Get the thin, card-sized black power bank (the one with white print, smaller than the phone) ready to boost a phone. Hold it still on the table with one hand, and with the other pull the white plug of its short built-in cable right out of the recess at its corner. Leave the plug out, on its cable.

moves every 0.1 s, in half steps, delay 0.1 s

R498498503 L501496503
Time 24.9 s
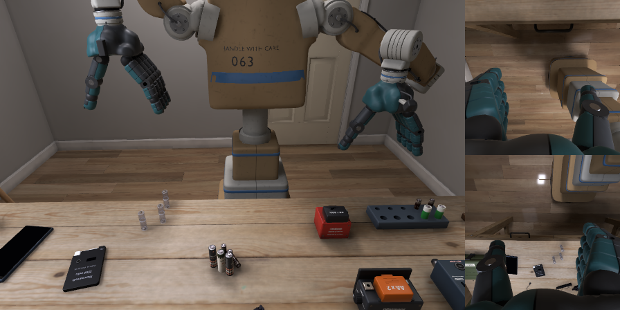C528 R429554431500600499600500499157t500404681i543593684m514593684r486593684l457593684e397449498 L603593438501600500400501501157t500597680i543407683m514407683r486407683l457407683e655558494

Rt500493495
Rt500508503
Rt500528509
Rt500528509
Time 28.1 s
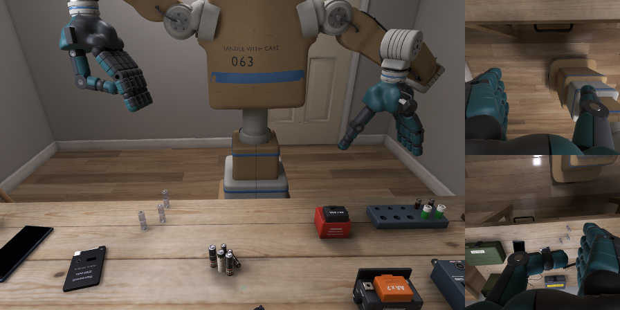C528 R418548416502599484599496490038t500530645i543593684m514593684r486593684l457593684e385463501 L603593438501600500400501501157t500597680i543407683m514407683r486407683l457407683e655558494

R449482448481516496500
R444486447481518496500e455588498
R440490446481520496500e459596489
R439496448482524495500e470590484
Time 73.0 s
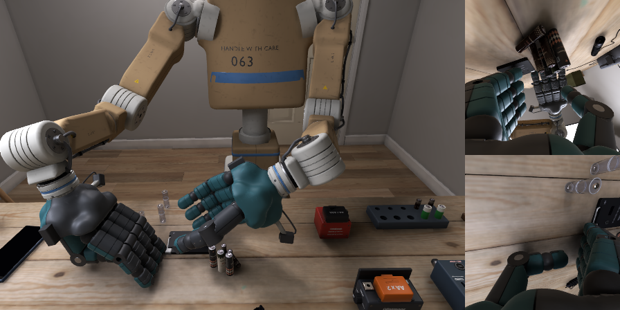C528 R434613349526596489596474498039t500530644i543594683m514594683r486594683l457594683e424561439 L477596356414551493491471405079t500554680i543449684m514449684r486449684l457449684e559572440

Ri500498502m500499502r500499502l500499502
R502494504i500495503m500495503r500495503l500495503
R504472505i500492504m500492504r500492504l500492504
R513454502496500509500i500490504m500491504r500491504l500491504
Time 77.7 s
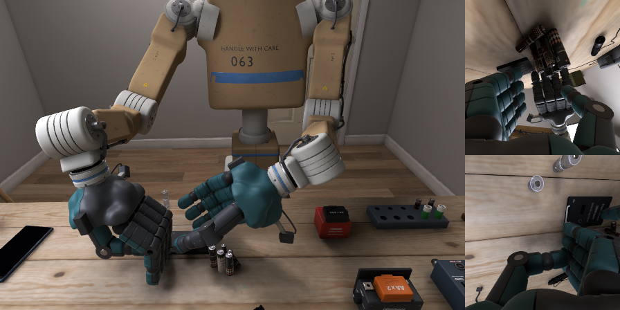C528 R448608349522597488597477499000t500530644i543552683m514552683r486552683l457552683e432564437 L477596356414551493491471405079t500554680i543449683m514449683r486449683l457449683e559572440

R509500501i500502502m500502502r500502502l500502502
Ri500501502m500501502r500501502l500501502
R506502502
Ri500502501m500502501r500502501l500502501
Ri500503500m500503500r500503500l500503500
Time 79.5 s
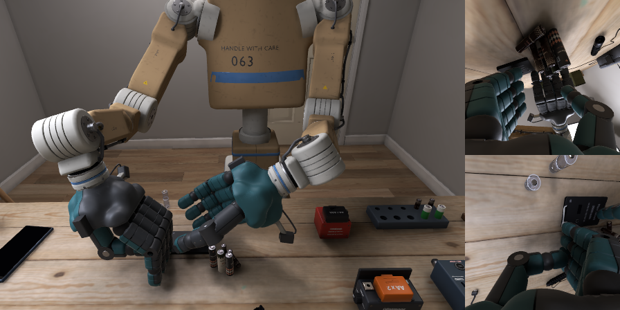C528 R449608348526596490597474499000t500530644i543550685m514550685r486550685l457550685e431563436 L478596356414551492491470405079t500554680i543449683m514449683r486449683l457449683e559572440

R492522504i500505497m500505497r500505497l500505497
R495520504i500506497m500506497r500506497l500506497
Ri500505497m500505497r500505497l500505497
Ri500500498m500500498r500500498l500500498
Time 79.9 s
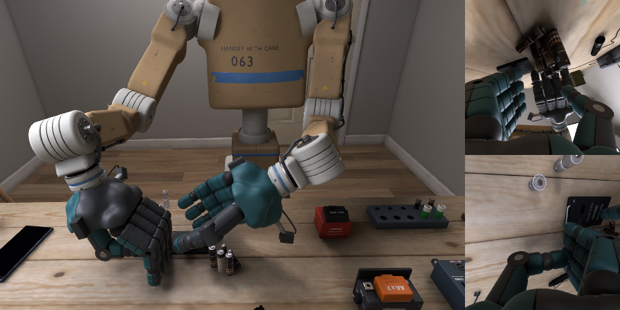C528 R447609348525596490597474499000t500530644i543556683m514556683r486556683l457556683e431563437 L477596356414551493491471405079t500554680i543449683m514449683r486449683l457449683e559572440

Ri500494500m500494500r500494500l500494500
Ri500490502m500490502r500490502l500490502
R501514503i500494503m500494503r500494503l500494503
R495520504i500494503m500494503r500494503l500494503
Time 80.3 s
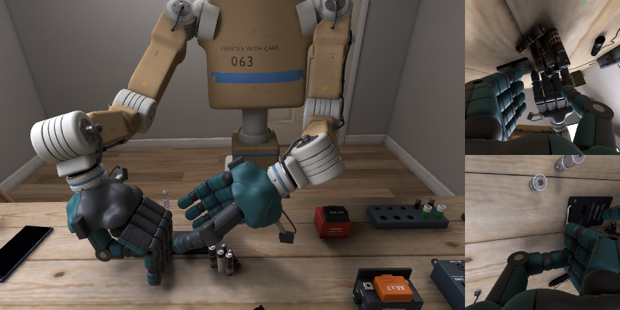C528 R448609348525596489597475499000t500530644i543555682m514555682r486555682l457555682e431563437 L477596356414551493491471405079t500554680i543449683m514449683r486449683l457449683e559572440

Ri500494503m500494503r500494503l500494503
R491522503i500493502m500493502r500493502l500493502 L501522503
R491522503i500492501m500492501r500492501l500492501
R488522504i500491499m500491499r500491499l500491499
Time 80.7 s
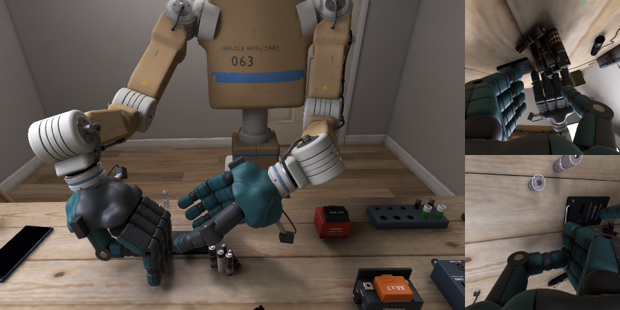C528 R448609348526596490596473499000t500530644i543554685m514554685r486554685l457554685e431562436 L477596356414551492491470405079t500554680i543449683m514449683r486449683l457449683e559572440

R486522503i500493498m500493498r500493498l500493498
R483522503i500496498m500496498r500496498l500496498
Ri500498498m500498498r500498498l500498498
Ri500496498m500496498r500496498l500496498 Li500489502
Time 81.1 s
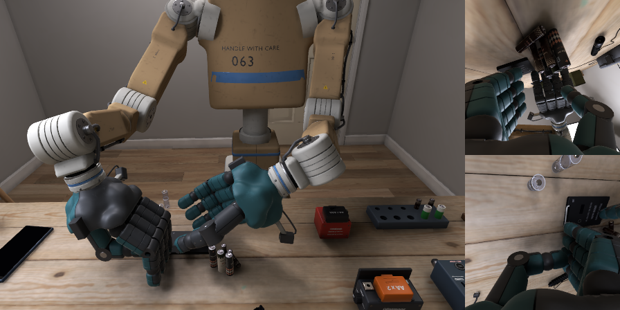C528 R448609348526596490596473498000t500530644i543555683m514555683r486555683l457555683e430563437 L478596356414551492491470405079t500554680i543449683m514449683r486449683l457449683e559572440

Ri500493498m500494498r500494498l500494498
Ri500490499m500490499r500490499l500490499
Ri500487500m500487500r500487500l500487500
R486518503i500491502m500491502r500491502l500491502
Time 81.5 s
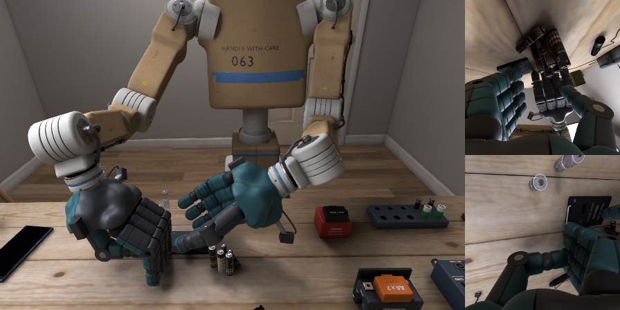C528 R447609348526596489596474498000t500530644i543554682m514554682r486554682l457554682e430563437 L477596356414551492491471405079t500554680i543450684m514450684r486450684l457450684e559572440

R485520504i500493503m500493503r500493503l500493503
R484522506i500494503m500494503r500494503l500494503
R487524505i500495502m500495502r500495502l500495502
hold
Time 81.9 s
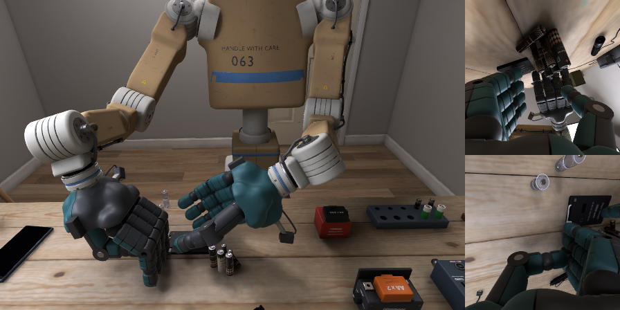C528 R446609348526596489596473498000t500530644i543553685m514553685r486553685l457553685e430562437 L477596356414551492491470405078t500554680i543450684m514450684r486450684l457450684e559572440

R489524505i500494499m500494499r500494499l500494499
R489524505i500495498m500495498r500495498l500495498
Ri500498498m500498498r500498498l500498498
Ri500499498m500499498r500499498l500499498
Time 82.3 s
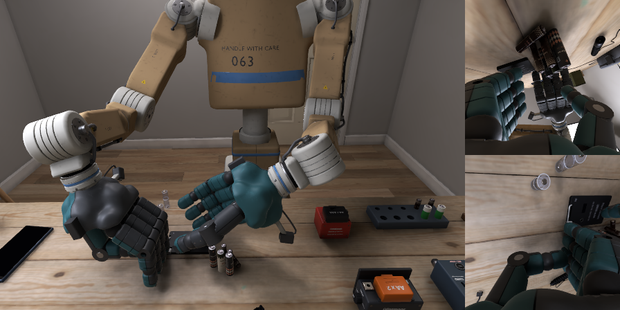C528 R446609348527596489596473498000t500530644i543554684m514554684r486554684l457554684e430562436 L477596356414551492491471405078t500554680i543450684m514450684r486450684l457450684e559572440

R491516506i500497498m500497498r500497498l500497498
R494512505i500494498m500494498r500494498l500494498
R498508506i500490499m500490499r500490499l500490499
R499508504i500489501m500489501r500489501l500489501
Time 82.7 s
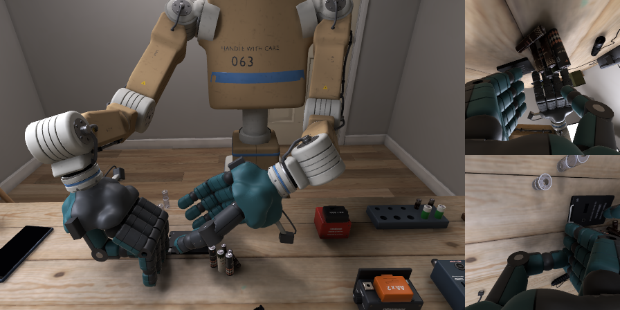C528 R446609348525596489597475498000t500530644i543553682m514553682r486553682l457553682e430563437 L477596356414551493491471405079t500554680i543450684m514450684r486450684l457450684e559572440

R502508504i500493502m500493502r500493502l500493502
R502510504i500494503m500494503r500494503l500494503 Li500488501
R504512505
R507510505i500499502m500499502r500499502l500499502
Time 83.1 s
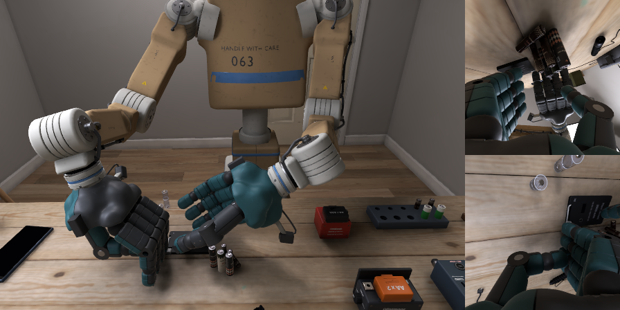C528 R447608348524596489597475498000t500530644i543548684m514548684r486548684l457548684e430563437 L477596356414551493491471405079t500554680i543450684m514450684r486450684l457450684e559572440

R507510505i500504501m500504501r500504501l500504501
R508510503i500510500m500510500r500510500l500510500
Ri500511499m500511499r500511499l500511499
Ri500509498m500509498r500509498l500509498
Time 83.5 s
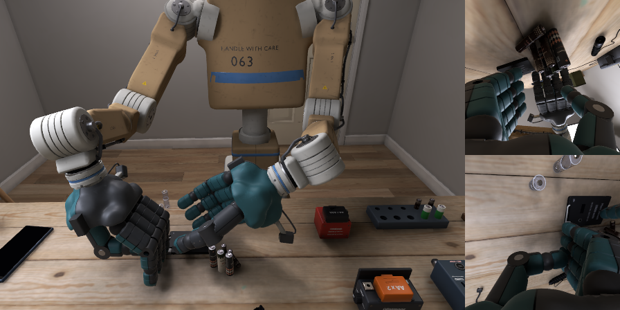C528 R447608348524597489597476499000t500530644i543552685m514552685r486552685l457552685e431563437 L477596356415551493491471405079t500554680i543449684m514449684r486449684l457449684e559572440

Ri500506497m500506497r500506497l500506497
Ri500503497m500503497r500503497l500503497 L502520504
R508504503i500498498m500498498r500498498l500498498
R508508503i500494500m500494500r500494500l500494500
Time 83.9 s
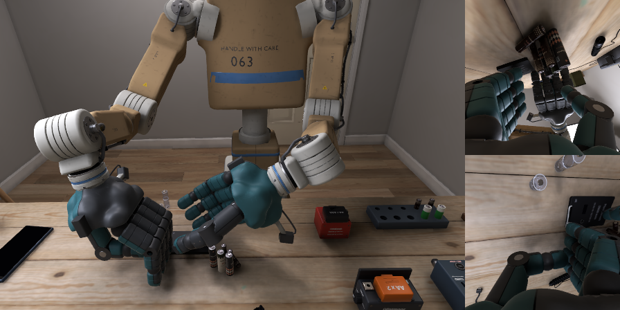C528 R447609348522597488597477499002t500530644i543557682m514557682r486557682l457557682e431564437 L477596356415551493491471405079t500554680i543449684m514449684r486449684l457449684e559572440

R507512505i500491502m500491502r500491502l500491502
R504518505i500494503m500494503r500494503l500494503
R501524503i500494503m500494503r500494503l500494503
R498528503i500494503m500494503r500494503l500494503
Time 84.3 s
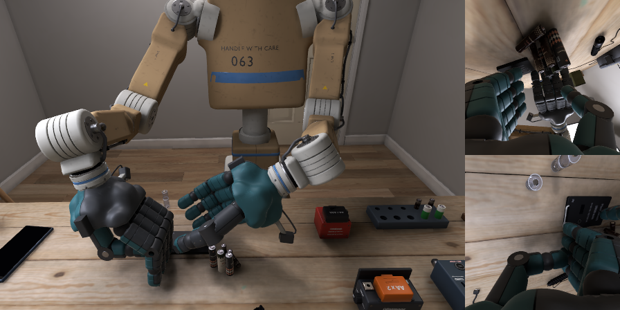C528 R449609348524596488597475499000t500530644i543551683m514551683r486551683l457551683e432564437 L477596356414551492491470405079t500554680i543449684m514449684r486449684l457449684e559572440

R498530503i500496502m500496502r500496502l500496502 L501522503
R497532505i500498501m500498501r500498501l500498501
Ri500501500m500501500r500501500l500501500
R494532505i500503498m500503498r500503498l500503498
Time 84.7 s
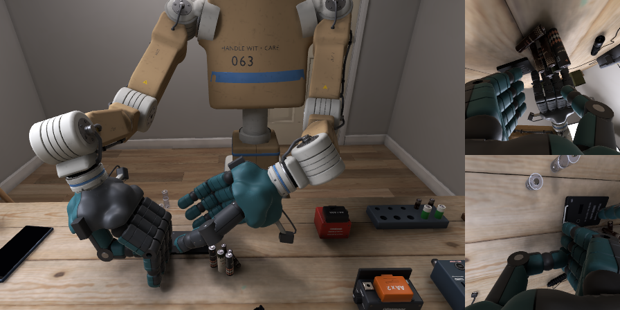C528 R448609348527596490596473499000t500530644i543551685m514551685r486551685l457551685e431562436 L477596356414551492491470405079t500554680i543449683m514449683r486449683l457449683e559572440

R494530505i500504497m500504497r500504497l500504497
R494530505i500505497m500505497r500505497l500505497
Ri500502498m500502498r500502498l500502498
R497528505i500498500m500498500r500498500l500498500 L502522504
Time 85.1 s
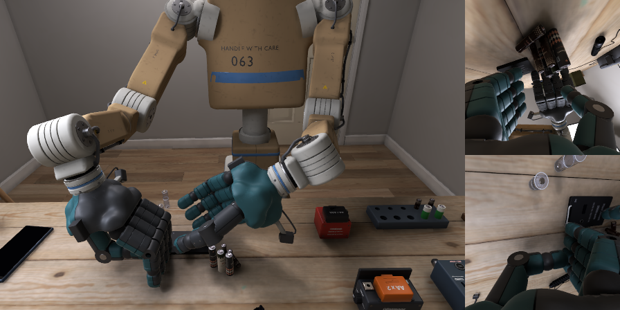C528 R447610348526596490596474499001t500530644i543557682m514557682r486557682l457557682e431562436 L477596356414551493491471405079t500554680i543449683m514449683r486449683l457449683e559572440

R497528505i500493502m500493502r500493502l500493502
R495528507i500494503m500494503r500494503l500494503
R494530505i500494503
R494534505i500494503m500494503r500494503l500494503
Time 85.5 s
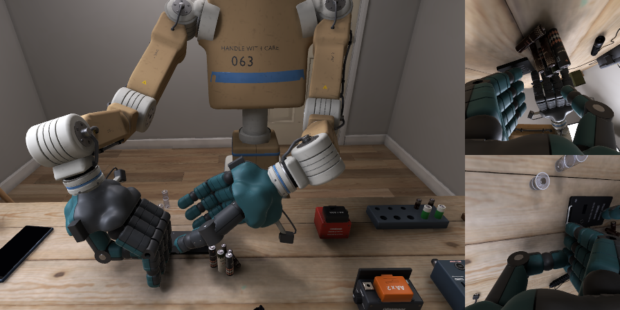C528 R447610348527596490596473499001t500530644i543556683m514556683r486556683l457556683e430562436 L477596356414551492491470405079t500554680i543449683m514449683r486449683l457449683e559572440

Ri500493502m500493502r500493502l500493502
Ri500491502m500491502r500491502l500491502
R494534505i500488500m500488500r500488500l500488500
R494534505i500486499m500487499r500487499l500487499
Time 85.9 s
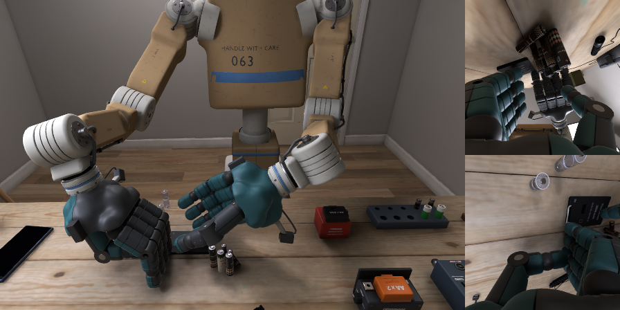C528 R447610348528595490596471499000t500530644i543555685m514555685r486555685l457555685e430562436 L477596356414551492491470405079t500554680i543450683m514450683r486450683l457450683e559572440

Ri500489499m500489499r500489499l500489499
Ri500491498m500491498r500491498l500491498
Ri500493498m500493498r500493498l500493498
Ri500495498m500495498r500495498l500495498
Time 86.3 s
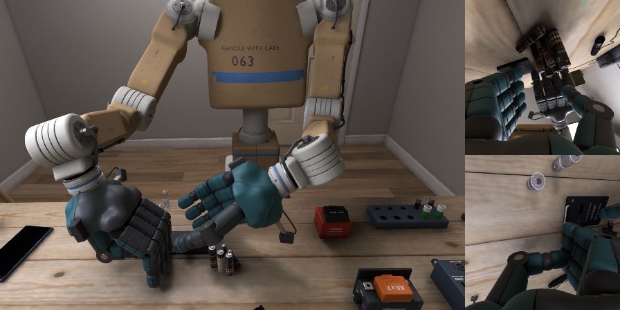C528 R448610348528595490596471498000t500530644i543551684m514551684r486551684l457551684e431562436 L478596356414550492491470405079t500554680i543450683m514450683r486450683l457450683e559572440

Ri500496499m500496499r500496499l500496499
R484530506
R484530506i500495501m500495501r500495501l500495501
R482530505i500493502m500493502r500493502l500493502
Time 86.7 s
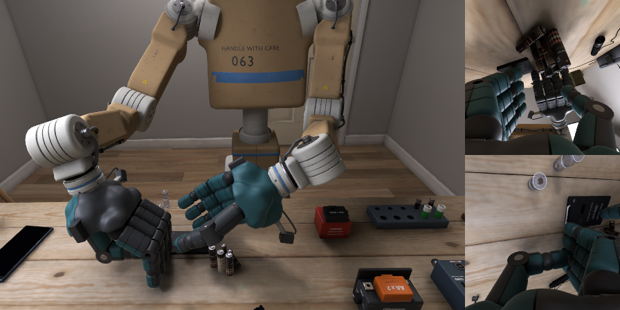C528 R448610348528596490596472498000t500530644i543554682m514554682r486554682l457554682e431562436 L478596356414551492491470405079t500554680i543450683m514450683r486450683l457450683e559572440

Ri500494503m500494503r500494503l500494503
R485532504
Ri500490502m500490502r500490502l500490502
Ri500487500m500487500r500487500l500487500
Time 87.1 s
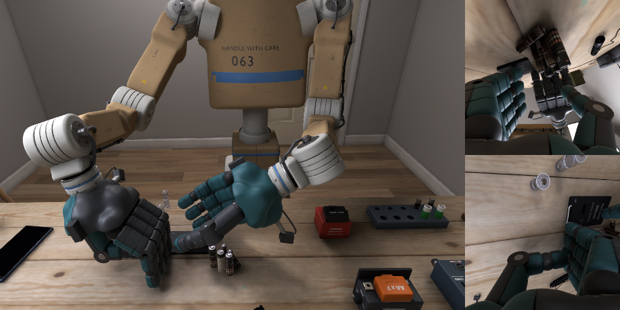C528 R447610348528595490596472498000t500530644i543556685m514556685r486556685l457556685e430562436 L477596356414551492491470405079t500554680i543450683m514450683r486450683l457450683e559572440

Ri500487499m500487499r500487499l500487499
R487534505i500490499m500490499r500490499l500490499 Li500487501
Rm500492498r500492498l500492498
R479534505i500494498m500494498r500494498l500494498
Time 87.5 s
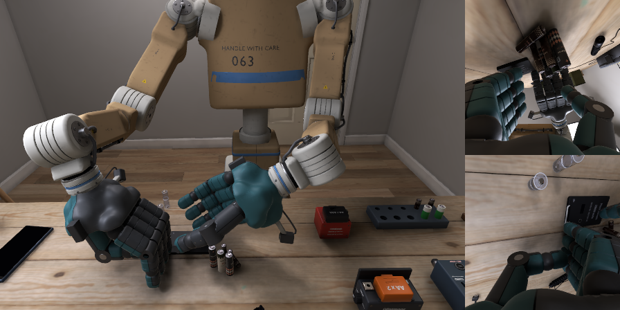C528 R448610348528595490596471498000t500530644i543553685m514553685r486553685l457553685e430562436 L478596356414550492491470405079t500554680i543450683m514450683r486450683l457450683e559572440

R479532505i500494498m500494498r500494498l500494498
R479530505i500492498
Ri500489499m500489499r500489499l500489499
R479530505i500485500m500486500r500486500l500486500
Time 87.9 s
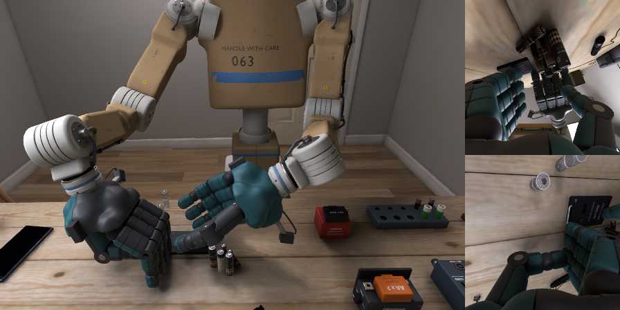C528 R447610348528596490596472498000t500530644i543556683m514556683r486556683l457556683e430562436 L478596356414550492491470405079t500554680i543450683m514450683r486450683l457450683e559572440

Ri500486500
Ri500487500m500487500r500487500l500487500
R479532505i500488501m500488501r500488501l500488501
hold
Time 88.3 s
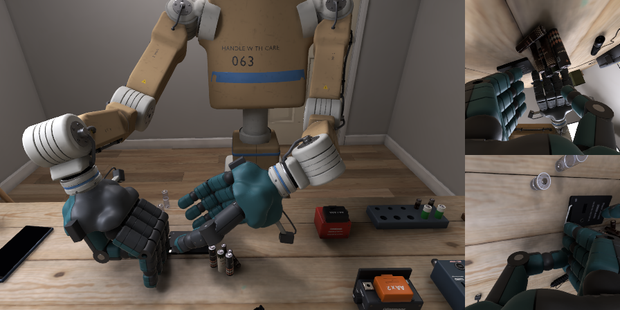C528 R447610348528595490596472498000t500530644i543553683m514553683r486553683l457553683e430562436 L478596356414550492491470405078t500554680i543450683m514450683r486450683l457450683e559572440

Ri500490501m500490501r500490501l500490501
R481532506
R479526505i500490500m500490500r500490500l500490500
R477522506i500489499
R474518506i500488499m500489499r500489499l500489499
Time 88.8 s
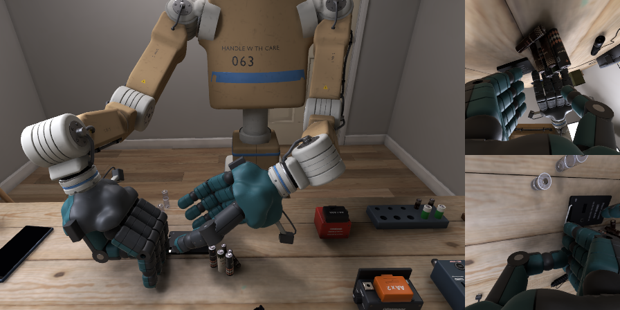C528 R446610348528596490596472497000t500530644i543553684m514553684r486553684l457553684e430562436 L477596356414550492491470405079t500554680i543450683m514450683r486450683l457450683e559572440

R475518507i500489498
R478518507i500492498m500492498r500492498l500492498
R477516509i500495498m500495498r500495498l500495498
R476516510i500499499m500499499r500499499l500499499
